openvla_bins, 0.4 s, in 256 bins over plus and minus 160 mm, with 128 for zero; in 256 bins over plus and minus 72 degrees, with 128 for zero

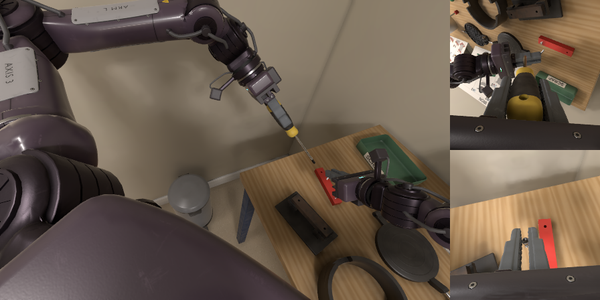R 308 68 603, -17 -19 97, 98 -17 14, 8. L 135 -73 496, 62 71 32, -5 -37 93, 33. Base. Camera 1506, 0 -59 -81

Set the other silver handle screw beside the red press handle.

151 137 165 129 129 128 0 128 128 128 128 128 128 1 128 128 128
